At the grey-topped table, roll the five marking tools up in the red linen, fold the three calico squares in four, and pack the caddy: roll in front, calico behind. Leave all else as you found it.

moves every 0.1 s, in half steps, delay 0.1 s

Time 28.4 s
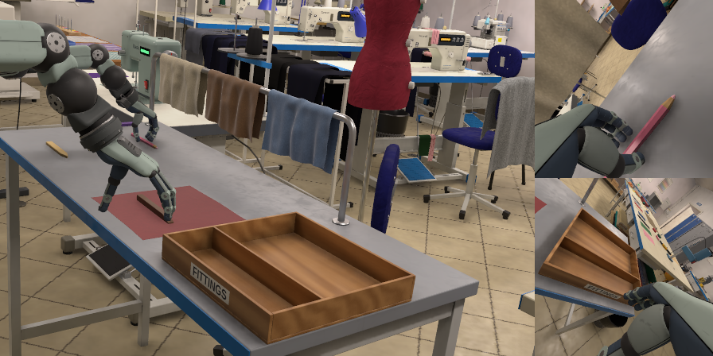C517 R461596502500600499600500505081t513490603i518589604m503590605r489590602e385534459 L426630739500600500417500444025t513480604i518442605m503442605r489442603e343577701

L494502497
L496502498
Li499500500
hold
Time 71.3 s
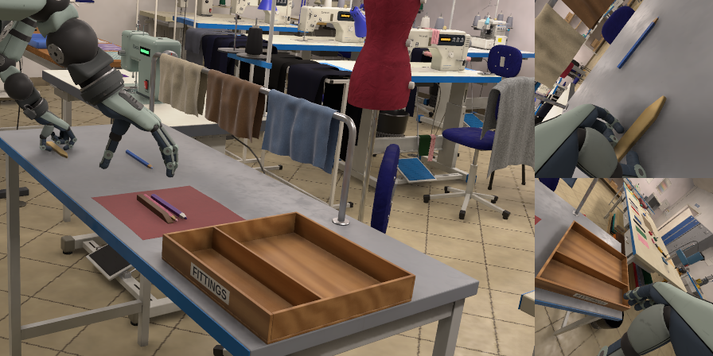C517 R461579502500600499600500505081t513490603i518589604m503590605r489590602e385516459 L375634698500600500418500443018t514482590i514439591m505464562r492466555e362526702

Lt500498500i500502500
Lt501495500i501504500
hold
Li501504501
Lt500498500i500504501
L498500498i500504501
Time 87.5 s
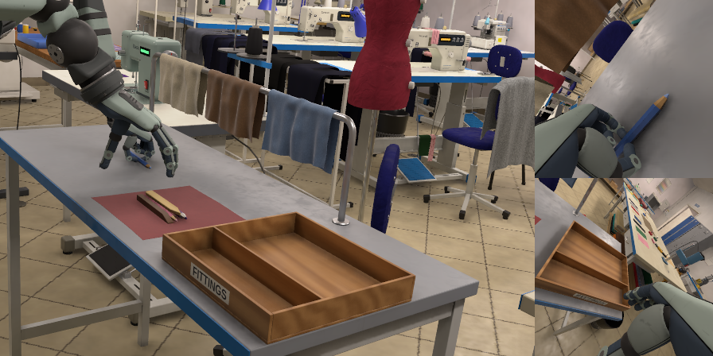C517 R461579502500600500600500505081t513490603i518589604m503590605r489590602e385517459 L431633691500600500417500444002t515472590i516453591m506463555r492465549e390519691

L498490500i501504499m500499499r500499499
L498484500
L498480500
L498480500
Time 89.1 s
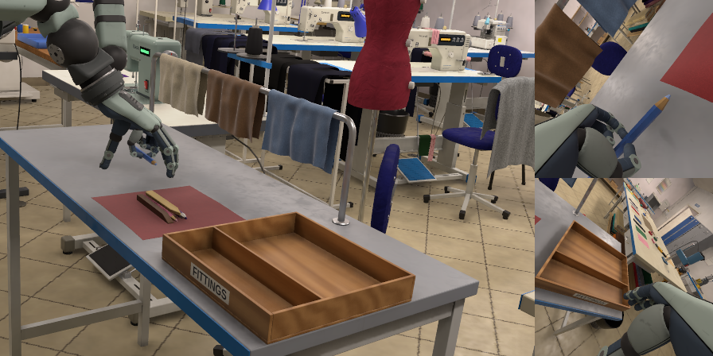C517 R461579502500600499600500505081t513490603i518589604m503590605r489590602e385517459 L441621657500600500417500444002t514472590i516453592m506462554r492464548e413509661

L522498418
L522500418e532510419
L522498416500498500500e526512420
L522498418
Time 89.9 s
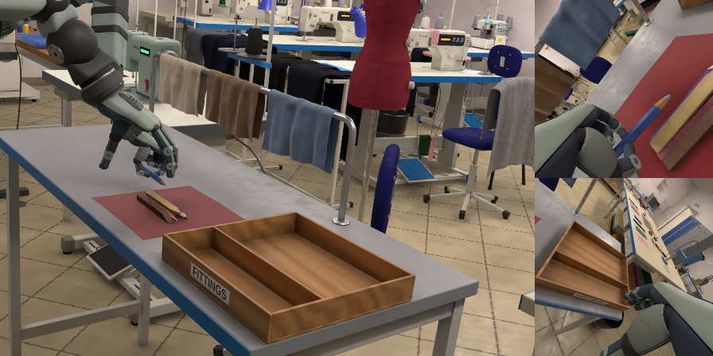C517 R461579501500600500600500505081t513490603i518589604m503590605r489590602e384517459 L452621620500600500419500442002t514472590i516453592m506462554r492464548e422512627

L519500431
L516502441
L513504451
L509510465
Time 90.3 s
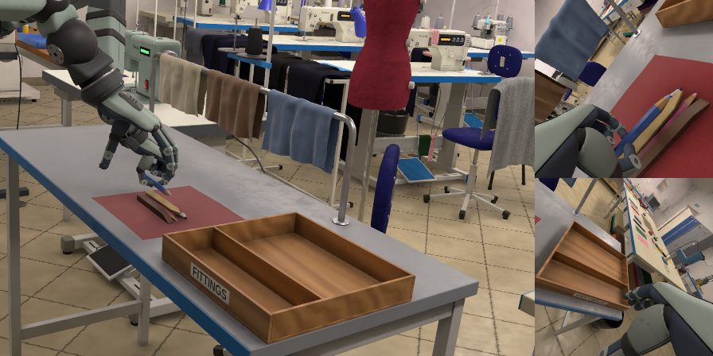C517 R461579501500600500600500505081t513490603i518589604m503590605r489590602e385517459 L455622607500600500419500442002t514472590i516453592m506462554r492464548e422515617

L506518476
L501520490
L498516500
L498508502
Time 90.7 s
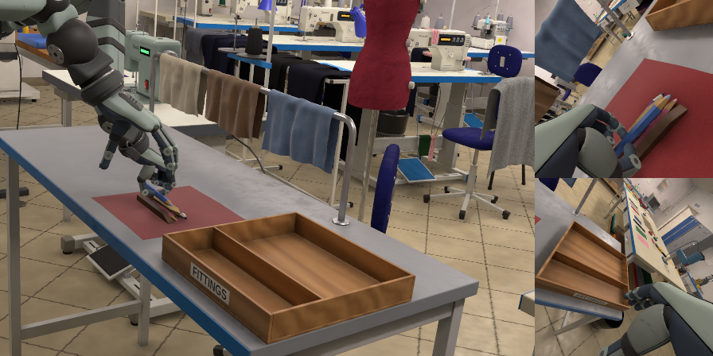C517 R461579501500600500600500505081t513490603i518589604m503590605r489590602e385516459 L456625603500600500419500442002t514472590i516453592m506462554r492464548e423519613

hold
L498500502
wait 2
L498498502498498500500
L498500502498496500500
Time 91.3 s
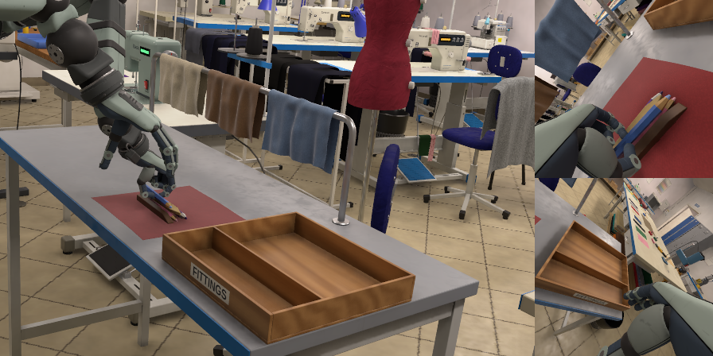C517 R461579501500600500600500505081t513490603i518589604m503590605r489590602e384517459 L456626603500600500419499442002t514472590i516453592m506462554r492464548e423519614

L500504502500492498500
L500506502500492498500e504516496
L500504502500492500500e507516509
L500502502t501498499i500502499e505514507
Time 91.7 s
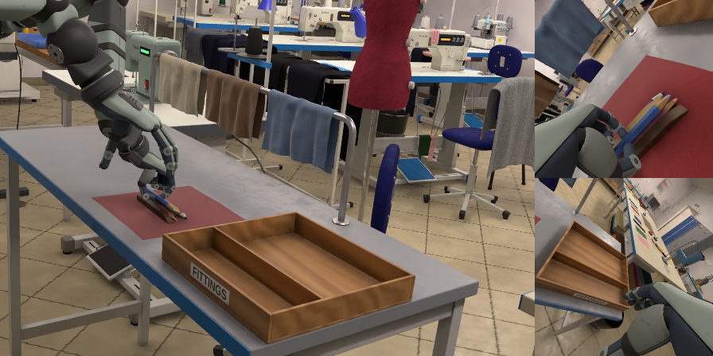C517 R461579501500600500600500505081t513490603i518589604m503590605r489590602e385516459 L457627603500600499422500437002t514472590i516453592m506462554r492464548e424522614

Lt499500500i500501500e502508500
Lt500501500i500499500
hold
Lt500501500i500498500
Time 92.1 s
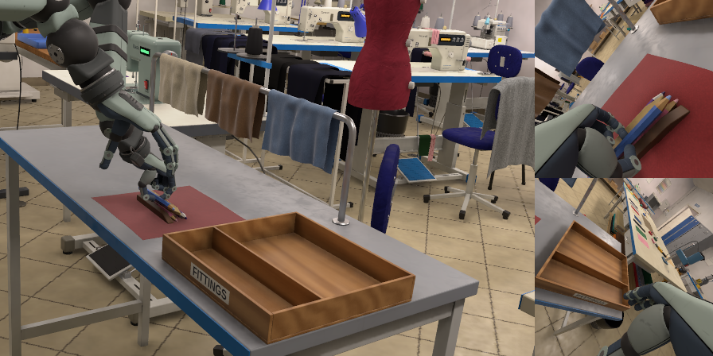C517 R461579501500600500600500505081t513490603i518589604m503590605r489590602e384517459 L457627603500600499423500437004t514474591i516452592m506462554r492464548e424522614

Lt500501500
Lt500505500i500495500
Lt500503500i499495500m500500502r500501501
Lt500501500i499495500m500501504r500501504
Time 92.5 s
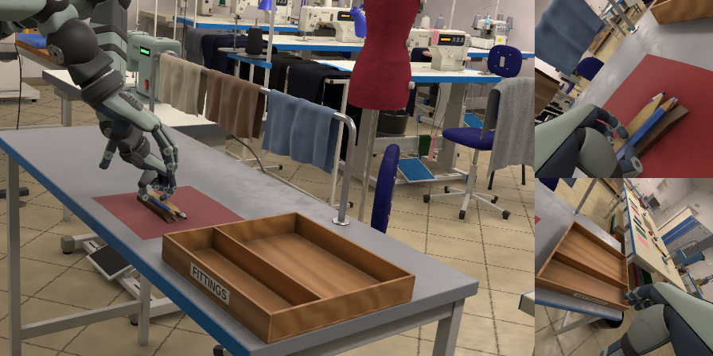C517 R461579501500600500600500505081t513490603i518589604m503590605r489590602e384517459 L457627603500600499423500437009t514477590i516448592m506462554r492464548e424522614

Lm500501506r500501505
Lm500501506r500501505
hold
Lm500500503r500501502
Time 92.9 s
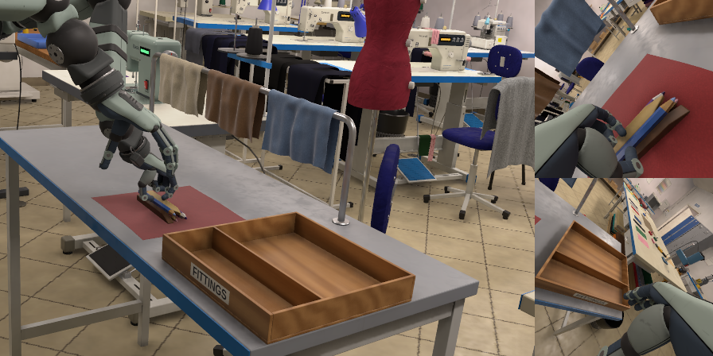C517 R461579501500600500600500505081t513490603i518589604m503590605r489590602e384517459 L457627603500600499423500437009t514476591i515445592m506464561r492466554e424522614

hold
Lr500500501
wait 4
L498498504
hold
hold
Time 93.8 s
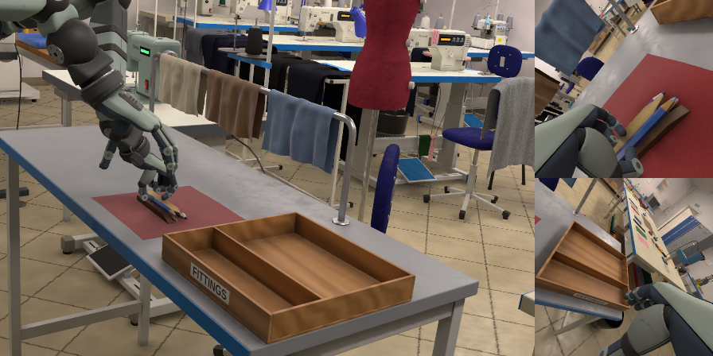C517 R461579501500600500600500505081t513490603i518589604m503590605r489590602e384517459 L457627604500600499423500437009t514476591i515445592m506464562r492466555e424522614

hold
L498486502
L498472502t500501500i499499500
L495460506500504500500
L491456511500510500500i499498500
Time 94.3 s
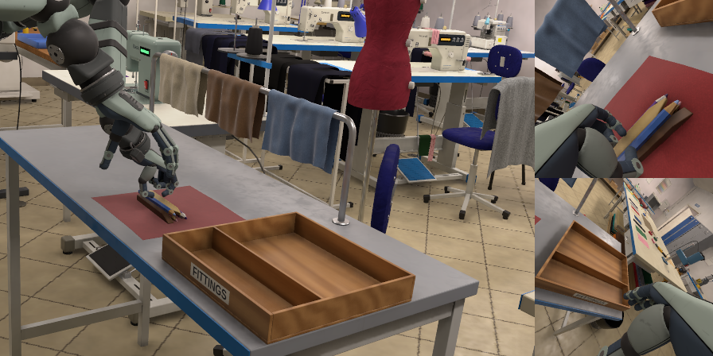C517 R461579501500600500600500505081t513490603i518589604m503590605r489590602e384517459 L457623604500600499423500437010t514477590i514445592m506464562r492466555e423518616

L491460513500518500500t500501500i500499500
L491470513500524500500t500501500i500499500
L489476513500526500500t500502500i500499500
L489478513500528500500
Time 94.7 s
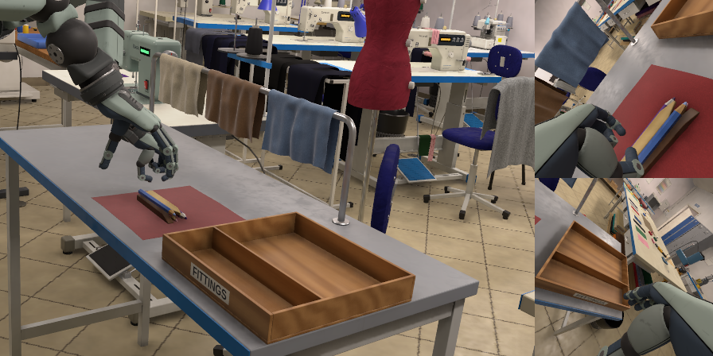C517 R461579501500600500600500505081t513490603i518589604m503590605r489590602e384517459 L455616606500600500414500448011t514478590i514443592m506464562r492466555e420510622

L489476515500528500500t500502500i500498499
L488476517500526500500
L489480513500522500500
L491484509500516500500i500499500
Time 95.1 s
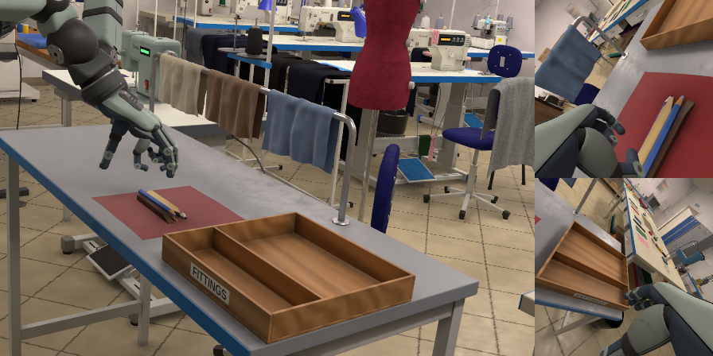C517 R461579501500600500600500505081t513490603i518589604m503590605r489590602e384517459 L453611609500600500406500467014t514480590i514442591m506464562r492466555e417504629

L495490506500508498500
hold
L498500502
hold
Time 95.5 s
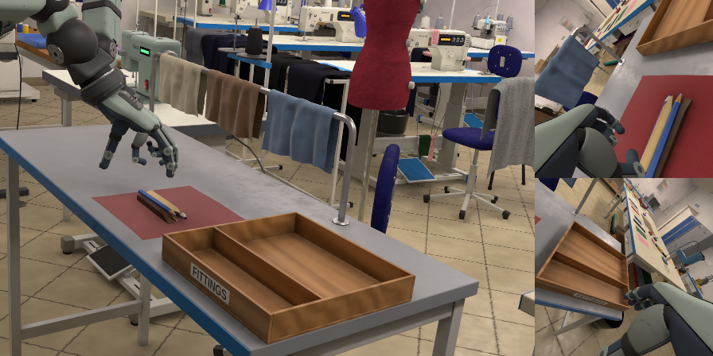C517 R461579501500600500600500505081t513490603i518589604m503590605r489590602e384517459 L452610610501600500404501472015t514480590i514441591m506464562r492466555e417503631

hold
hold
B500498503
B499492512
B499484526
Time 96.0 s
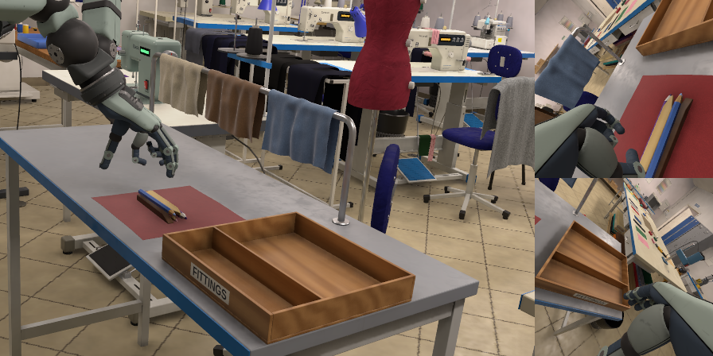C517 R461579502500600499600500506081t513490603i518589604m503590605r489590602e386517458 L452610610501600500404501471015t514480590i514441591m506464562r492466555e416503630

B498476540
B498468552
B498462561
B499458568
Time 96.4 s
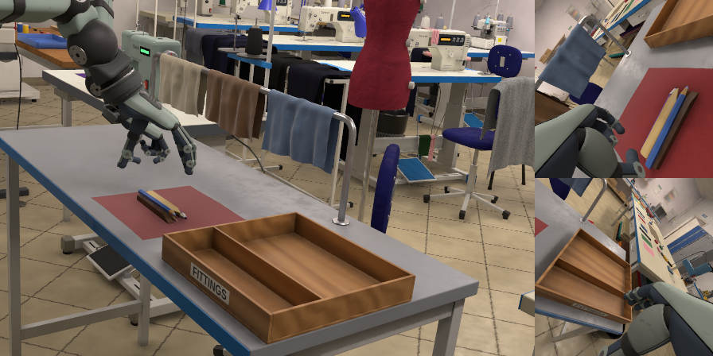C517 R470578507500600499598500518081t513490603i518589604m503590605r489590602e403517453 L447610613501600500409501459015t514480590i514441591m506464562r492466555e407503628

B499456572
B499455575
B498454575
B498457570
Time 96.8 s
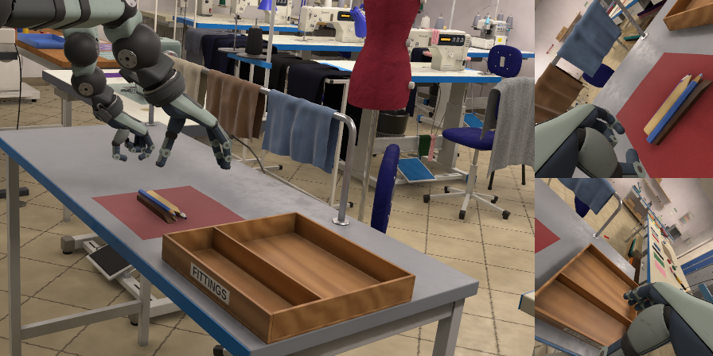C517 R483579518500600500592500539081t513490603i518589604m503590605r489590602e430517451 L438610616500600501420501440015t514480590i514441591m506464562r492466555e396503622

L496498502498500500500 B498460565
B499466555
B499473545
B499480533
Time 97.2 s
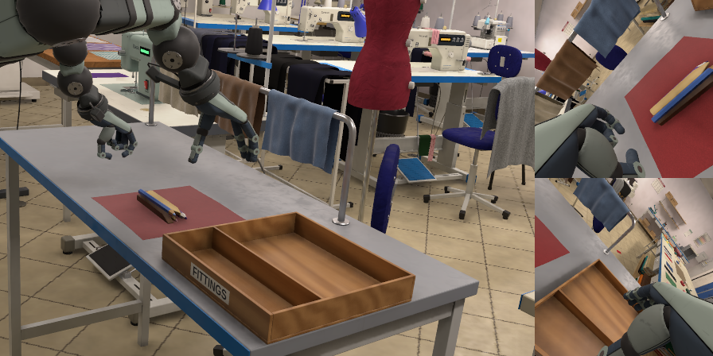C517 R492579528500600500583500555081t513490603i518589604m503590605r489590602e450516454 L429610617500600500432500426015t514480590i514441591m506464562r492466555e387503617

B499489519
hold
hold
hold
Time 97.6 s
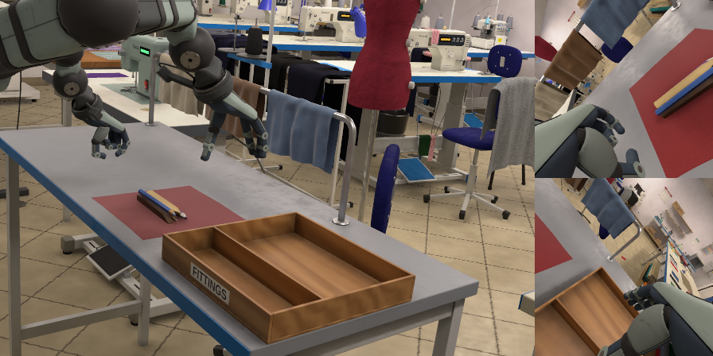C517 R494579532500600499580500559081t513490603i518589604m503590605r489590602e454516454 L427610617500600500436500423015t514480590i514441591m506464562r492466555e385503616

hold
hold
hold
hold
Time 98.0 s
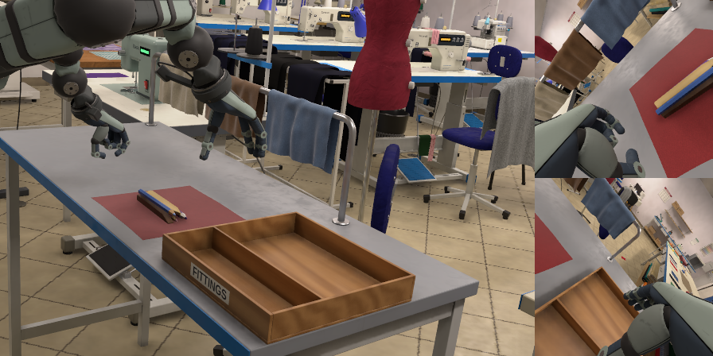C517 R494579532500600500580500559081t513490603i518589604m503590605r489590602e454517454 L427610617500600500436500423015t514480590i514441591m506464562r492466555e385503616

hold
hold
Lt500502502i499498504m499500502
Lt500508509i499490511m499498515r500501508
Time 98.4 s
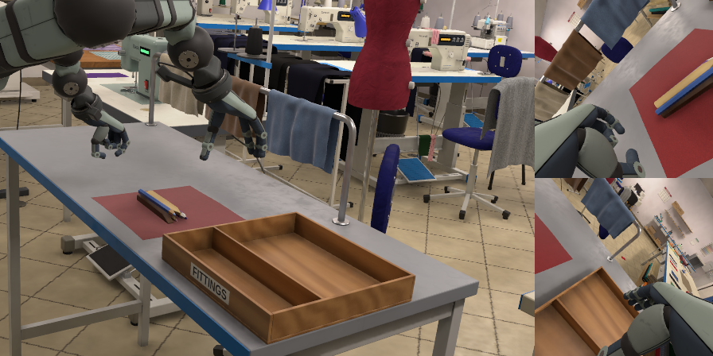C517 R494579532500600499580500559081t513490603i518589604m503590605r489590602e454517454 L427610617500600500436500423015t514480590i514441591m506464562r492466555e385503616

Lt501520514i501479514m498482534r499494530
Lt501526511i503476509m498462540r498473545
Lt500522505i504481502m499454529r498450538
Lt498512500i503490499m500462511r499452519
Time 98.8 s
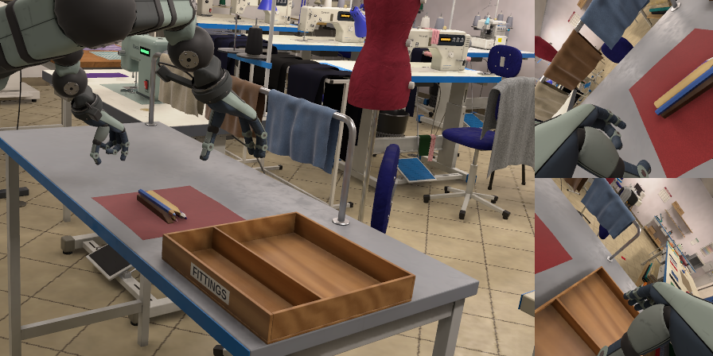C517 R494579532500600500580500559081t513490603i518589604m503590605r489590602e454517454 L427610617500600500436500423060t515501605i515417606m503441601r490455593e385503616

Lt498506499m500478501r500468503
Lr500485499
Rt500501500i500499500m500499500r500499500 Lt499501500i501500500m500497499
R491504507t500504501i500498501 L498500500
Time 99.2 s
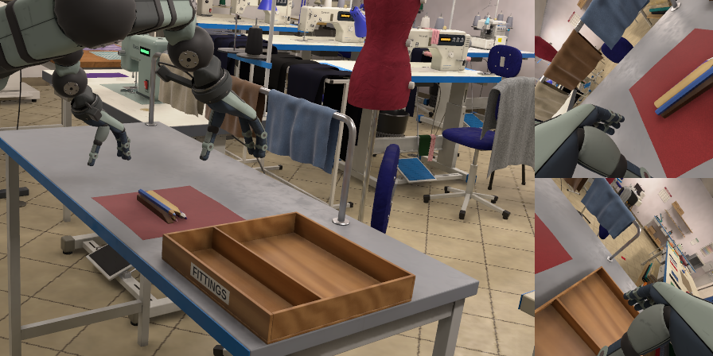C517 R494579532500600499580500559081t513490603i518589604m503590605r489590602e454517454 L427610617500600500436500423080t513510603i517412605m503411606r490413603e385503616

R482510516t500501500i500498501 L498502498500502500500t500498500i500501500m500502499r500501499
R471520527500498500500t500502501i500497501m500496500r500497500 L496504498500504500500t500498501
R460526534t500503501i500498501m500499500r500499500 L496504498500506500500t500498501m500501500r500499500
R458530538500498500500t500504501i500496500m500496500r500496500 L496504496500506500500t500498501m500501500r500502500
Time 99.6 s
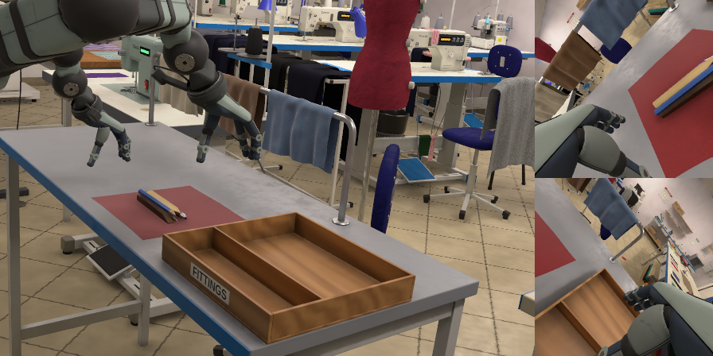C517 R490582536500600499580500560081t513492604i518585605m503587605r490587602e456514459 L427610617500600500434500425080t513509604i517416606m503413605r490413602e386503616

R458530540500496500500t500505501i500501500m500499500r500495500 L496504496500506500500t500494502i500499500m500502501r500504500
R458530540t500517502i500494501m500495500r500495500 L496506496500506500500t500499500i500498499m500503500r500502500
R458530540500498498500t500501500i500499500m500498500r500499500 L498506496500508498500t500499500i500497499m500501500r500503500
R458530540500498498500t500501499i500496500m500495500r500498500 L498504496500508498500t500496501i501500500m500502500r500502500
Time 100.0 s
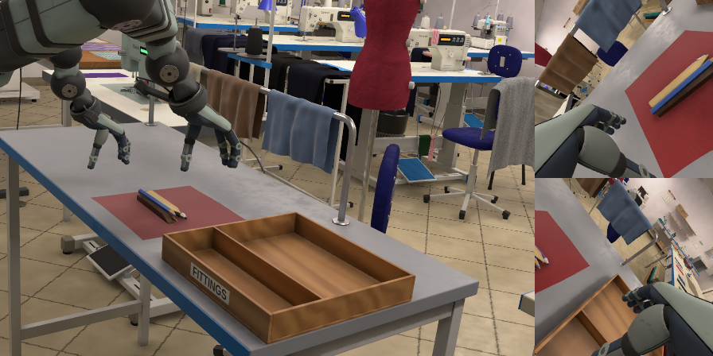C517 R482589545500600499579501562068t513502606i518582606m503584605r490583602e459510470 L427612616500600500431500428076t513505605i517417606m503415605r490415602e386504616

R456530540500496500500t500497498i500498498m500495500r500495500 L496504496500506500500t500499500i500497499m500502500
R456530540t500500499i500497498m500495500r500495500 L496504496500506500500t500496500i500500499m500505500r500503500
R458530540500498500500t500503500m500495500r500495500e516502568 L496506496500506500500i500500499m500505500r500504500
R458530540500498500500t500505500i500496499m500495500r500495500 L496506496500506500500i500499499m500504500
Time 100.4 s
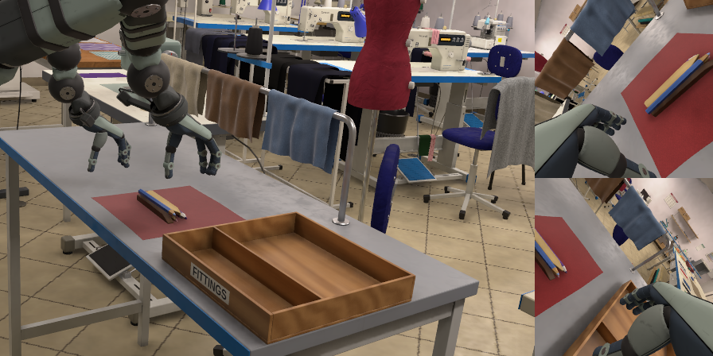C517 R473596553500600500578500563064t513501604i517575606m503579605r490578602e463509484 L427613615500600500427500431071t513502605i517419607m503418605r490418602e386505617

R458530538500498500500i500497500m500495500r500495500 L498504496500506500500t499497499i500499498m500503500r500503500
R462526537t500504500i500495500m500495500r500495500 L498504496500506500500t499497499i500501498m500504500r500503500
R467522531500498500500t500504500i500495500m500495500r500495500 L496506496500508500500t500499500i500496499m500501500r500502500
R476518522t500504500m500495500r500495500 L497508494498510498500t500493501i500499500m500504500r500504500
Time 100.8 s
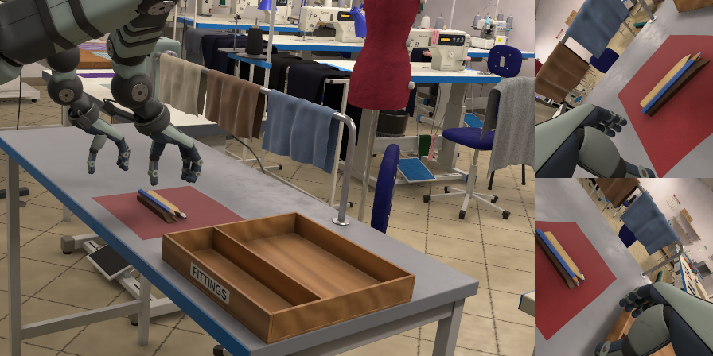C517 R465602561500600499577500564054t513506605i517571605m503573605r490573602e463509499 L427614614500600500424500435064t512499604i517421606m503423605r490422602e386506618

R481514514502498500500t500504500i500497500m500495500r500496500 L497510492498510498500t500496500i500502499m500502500r500502500
R485512513t500504500i500498500r500497500 L499510492500512500500t500496500i500508499m500505500r500505500
R485514511500498500500t500508500i500495500r500497500 L499510492500512500500t500498499i500509499m500505500r500505500
R485518513t499500500i500499500r500499500 L499510494500512500500t500496500i500509500m500505500r500505500
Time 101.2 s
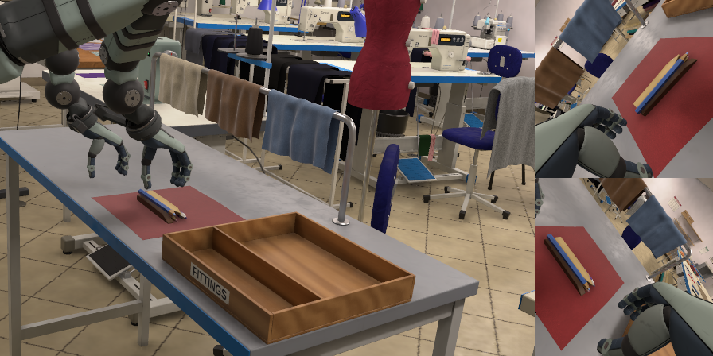C517 R461606565500600500576500565045t513510605i517567605m504567605r490568602e463510505 L427617613500600500419500442056t513494605i517424605m503426605r490426602e386508620

R485520513t500502500i500498500m500497500r500497500 L496512496500514500500t500496500i500506500m500505500r500505500
R485522511t500504500i500497500m500498500 L496512496500510500500t500495500i500505500m500505500r500505500
R485526511t501514498i500492499m500496499r500496500 L497514494t500496500i500505500m500505500r500505500
R485534509t500501500i500498500m500498500r500498500 L499516492t500496500i501505500m500505500r500505500
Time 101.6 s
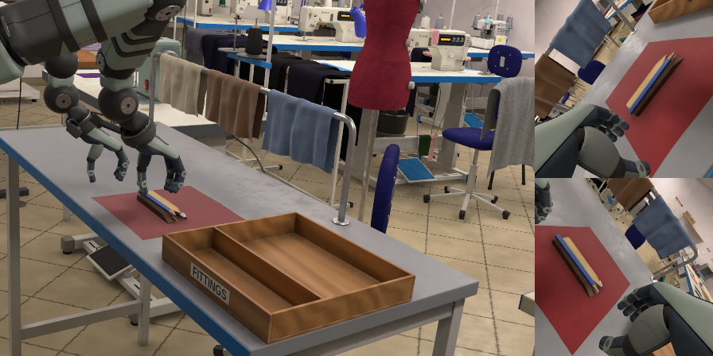C517 R459610567500600500576500565038t513514605i517564605m504565605r490565602e463513512 L427619612500600500414500448045t513490604i517432605m503433605r490432602e386510622

R487540509t500501500i500498500m500496500r500497500 L499518494t500496500i501505500m500505500r500505500
R489546507t500501500i500499500m500500501r500497500e510544525 L498520496t500496500i500505500m500505500r500505500
R489548505t501513497i500492498m500497499r500495500 L496520498t500496500i500505500m500505500r500505500
R492544503t500501500i500498500m500498500r500498500 L498516498t500496500i500505500m500504500
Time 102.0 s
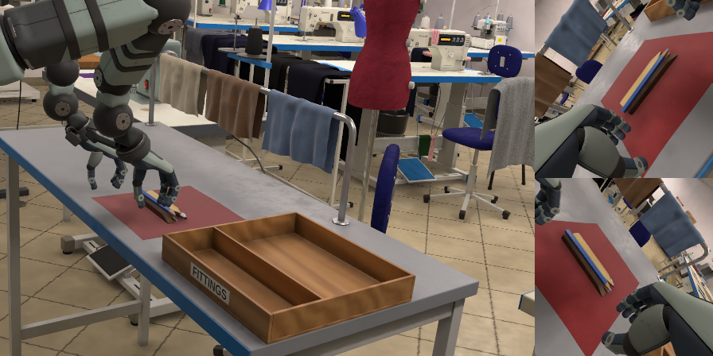C517 R456620569500600500576500565030t513519604i517560605m504563605r490562602e465521518 L427624611500600500414500448034t513485604i518438605m504438605r490438602e389514621

R492536501t499500500m500499500r500497500 L498514498t500496500i500504500m500503500r500503500
R494526501t500508498i500495499m500496499 L498510498t500496500
R494520501t500499501i500500501m500498500 L498506498t500498500i500501500
R496512500t500501500i500499500m500499500 Lt500494499i500503499m500502499
